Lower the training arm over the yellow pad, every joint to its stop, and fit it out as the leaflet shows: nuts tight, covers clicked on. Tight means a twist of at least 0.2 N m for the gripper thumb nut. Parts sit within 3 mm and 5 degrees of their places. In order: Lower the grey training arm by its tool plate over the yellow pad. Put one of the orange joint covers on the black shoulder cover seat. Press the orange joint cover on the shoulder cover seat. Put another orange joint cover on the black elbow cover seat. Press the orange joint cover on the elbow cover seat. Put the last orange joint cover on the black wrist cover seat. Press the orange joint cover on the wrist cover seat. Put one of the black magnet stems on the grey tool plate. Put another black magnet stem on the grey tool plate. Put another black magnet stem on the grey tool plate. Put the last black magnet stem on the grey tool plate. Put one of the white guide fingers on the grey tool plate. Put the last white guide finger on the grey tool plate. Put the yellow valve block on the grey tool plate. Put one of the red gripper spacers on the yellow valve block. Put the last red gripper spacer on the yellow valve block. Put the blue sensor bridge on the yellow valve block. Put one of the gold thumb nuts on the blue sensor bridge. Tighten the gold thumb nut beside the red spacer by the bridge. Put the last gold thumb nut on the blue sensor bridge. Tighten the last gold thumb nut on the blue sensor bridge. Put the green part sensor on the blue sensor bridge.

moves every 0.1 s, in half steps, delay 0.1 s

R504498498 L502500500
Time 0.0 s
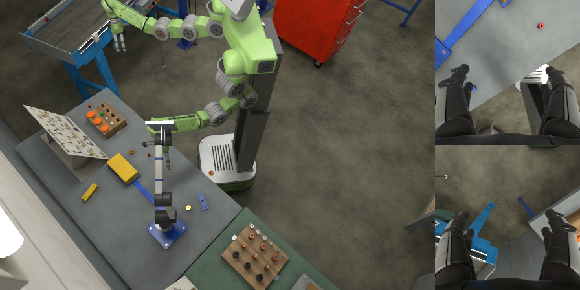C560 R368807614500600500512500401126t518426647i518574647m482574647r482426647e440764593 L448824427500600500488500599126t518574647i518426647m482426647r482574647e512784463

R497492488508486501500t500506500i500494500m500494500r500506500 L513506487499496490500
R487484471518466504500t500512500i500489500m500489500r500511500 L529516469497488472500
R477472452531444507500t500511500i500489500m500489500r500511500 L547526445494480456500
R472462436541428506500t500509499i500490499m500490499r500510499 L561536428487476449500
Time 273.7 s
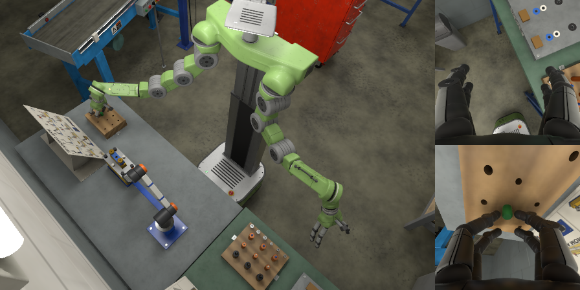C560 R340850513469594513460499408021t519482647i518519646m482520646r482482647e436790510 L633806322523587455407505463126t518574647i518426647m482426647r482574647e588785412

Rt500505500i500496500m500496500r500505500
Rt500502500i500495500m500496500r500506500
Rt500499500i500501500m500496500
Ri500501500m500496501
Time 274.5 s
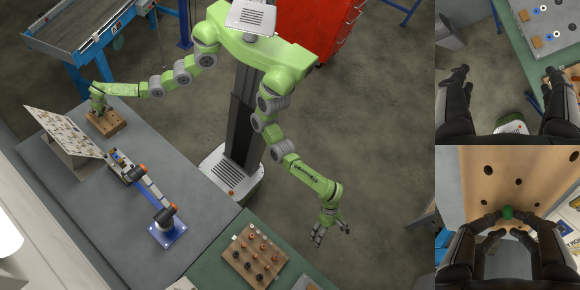C560 R340850513469594513460499408015t519485647i518516647m482510646r482491646e436790510 L633806322523587455407505463126t518574647i518426647m482426647r482574647e588785412

R502490502t500516493i500476489m500483491r500518490
R502480502t500516493i500476489
R502462500
R505444491
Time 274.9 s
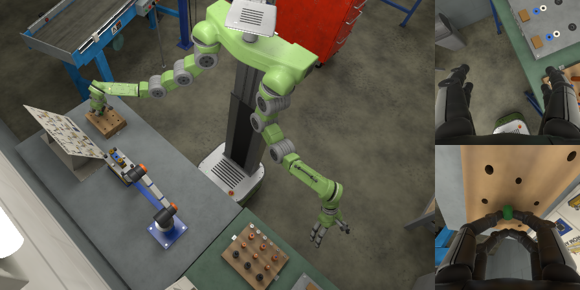C560 R340848513469594513460499408012t519487646i518515646m482507644r482496644e436790510 L633806322523587455407505463126t518574647i518426647m482426647r482574647e588785412

R519438468
R531438443
R542444418
R549452401
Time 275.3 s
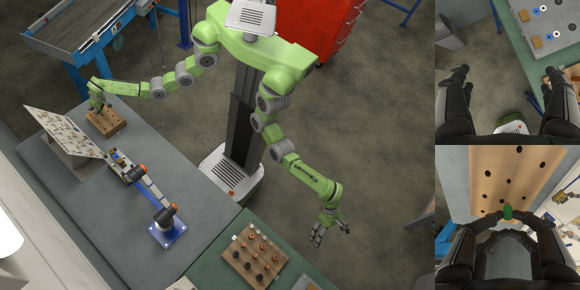C560 R343836507468594513461499408012t519487646i518515646m482507644r482496644e438791507 L633806322523587455407505463126t518574647i518426647m482426647r482574647e588785412

R554458394
R554460394
R554460394
R554460394
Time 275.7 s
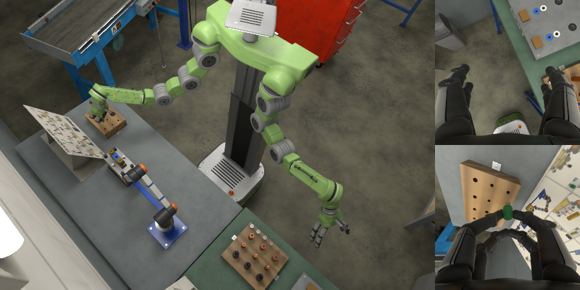C560 R354826485468594513461499408012t519487646i518515646m482507644r482496644e444793498 L633806322523587455407505463126t518574647i518426647m482426647r482574647e588785412

R554462394
R552462395
R552460395
R554460394
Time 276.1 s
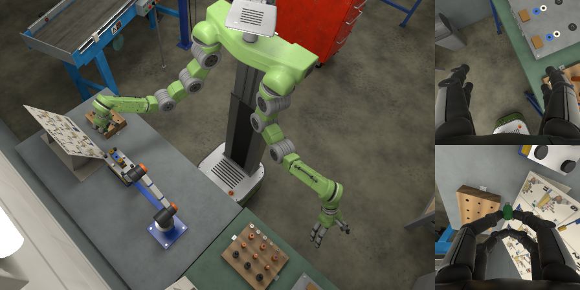C560 R365818462468594513460499408012t519487646i518515646m482507644r482496644e447791487 L633806322523587455407505463126t518574647i518426647m482426647r482574647e588785412

R554462396
R552464397
R547476405500502500500
R543494420
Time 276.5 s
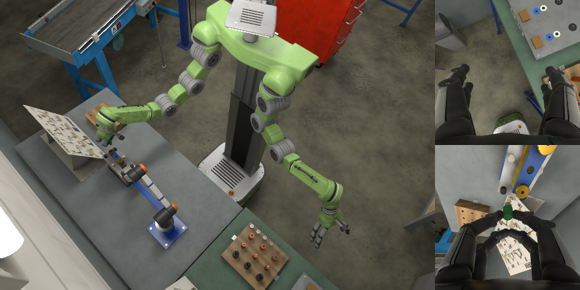C560 R377810439468594513460500408012t519487646i518515646m482507644r482496644e450785474 L633806322523587455407505463126t518574647i518426647m482426647r482574647e588785412

R527516449
R512528479
R504524496
R502512502
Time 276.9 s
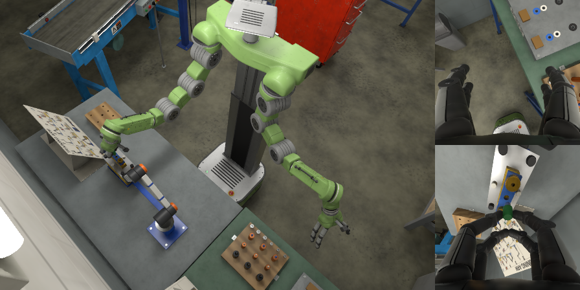C560 R383812426468594514459500409012t519487646i518515646m482507644r482496644e453783468 L633806322523587456407505463126t518574647i518426647m482426647r482574647e588785412

R500504504
hold
hold
hold
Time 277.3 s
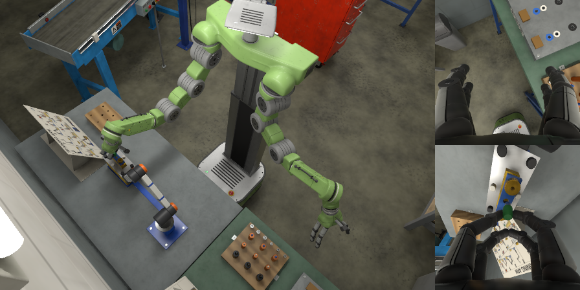C560 R383814426468594514460500409012t519487646i518515646m482507644r482496644e453784468 L633806322523587455407505463126t518574647i518426647m482426647r482574647e588785412

hold
hold
R501498506
R499498508
hold
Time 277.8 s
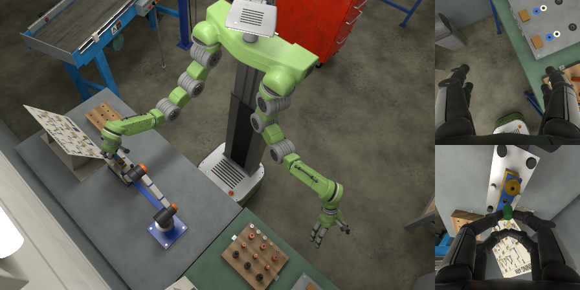C560 R383814426468594514460500409012t519487646i518515646m482507644r482496644e453784468 L633806322523587455407505463126t518574647i518426647m482426647r482574647e588785412

hold
hold
R500506504502500498500
R501512506
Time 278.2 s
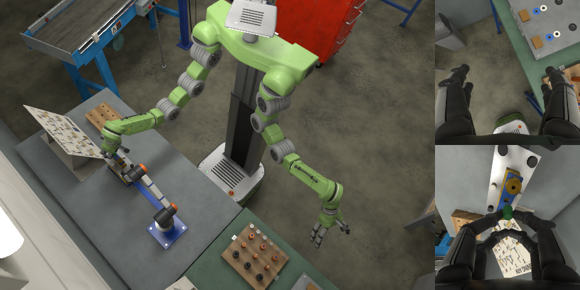C560 R383814426468594514460500409012t519487646i518515646m482507644r482496644e453784468 L633806322523587456407505463126t518574647i518426647m482426647r482574647e588785412

R501516506
R500516504
R500516504
R500518504
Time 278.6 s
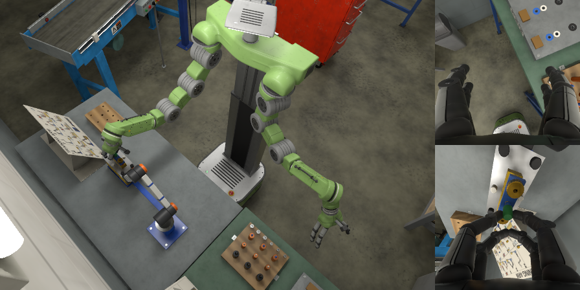C560 R383818427469594515459501409012t519487646i518515646m482507644r482496644e453785469 L633806322523587455407505463126t518574647i518426647m482426647r482574647e588785412

R500518502
R500512502
R502506502
R500502504
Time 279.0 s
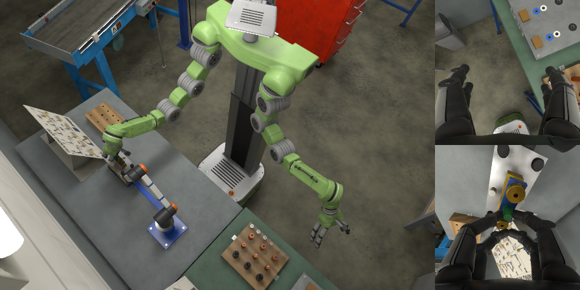C560 R383821427469594515459501409011t519487646i518515646m482507644r482496644e454787469 L633806322523587456407505463126t518574647i518426647m482426647r482574647e588785412

hold
hold
Rt500513494i500482492m500488494r500513493
Rt500504498i500494498m500496498r500505498
R500496504t500499500i500501500m500501500r500499500
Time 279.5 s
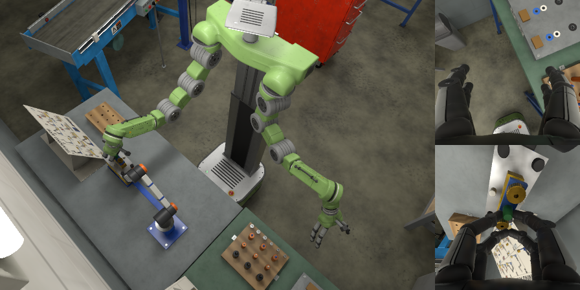C560 R383821427469594514460501409012t518487646i518515646m482507644r482496644e454787469 L633806322523587456407505463126t518574647i518426647m482426647r482574647e588785412

Rt500499500i500501500m500501500
Rt500499500i500502500m500501500r500498500
Rt500498500i500502500m500502500r500498500
Rt500494499i500505499m500506500r500492500
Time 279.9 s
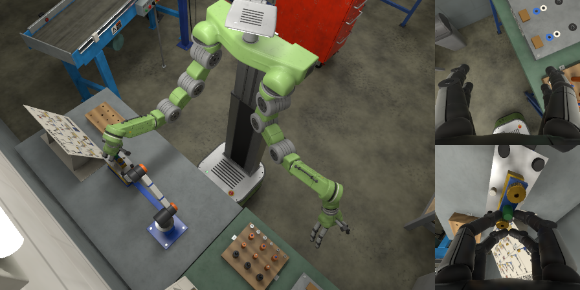C560 R383821427469594514460501409017t519485647i518517647m482509644r482494645e454787469 L633806322523587455407505463126t518574647i518426647m482426647r482574647e588785412

R500496502t500495500i500505500m500508501r500488501
R500476502i500502500m500508502r500489502
R500452502m500506502r500492502
R500426504
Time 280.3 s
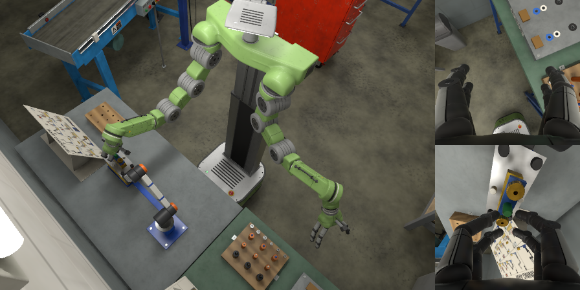C560 R383819427469594514460501409026t518480647i518521646m482516645r482484646e454786469 L633806322523587456407505463126t518574647i518426647m482426647r482574647e588785412

R502410504
R500402504
R500404502m500501500r500499500
R500420502
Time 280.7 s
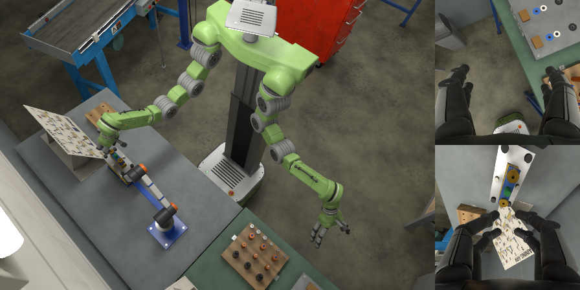C560 R383799427469594514460500408025t518479647i518521646m482520646r482480647e451777466 L633806322523587455407505463126t518574647i518426647m482426647r482574647e588785412

R500444504
R500472504
R500490504
hold
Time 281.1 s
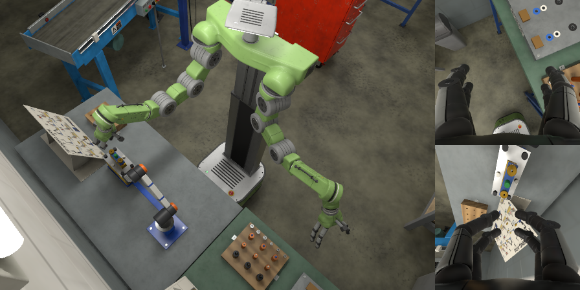C560 R383789427469594514460501409025t518479647i518521646m482520646r482480647e450768465 L633806322523587455407505463126t518574647i518426647m482426647r482574647e588785412

hold
hold
hold
hold
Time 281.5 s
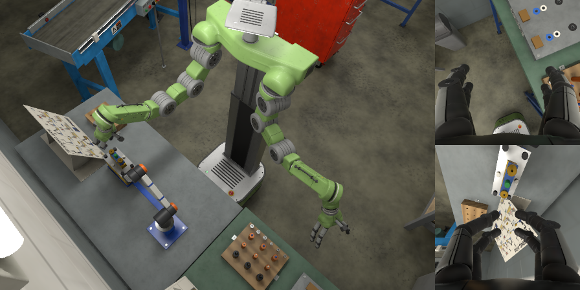C560 R383789427469594514460501409025t518479647i518521646m482520646r482480647e450768465 L633806322523587456407505463126t518574647i518426647m482426647r482574647e588785412

hold
hold
hold
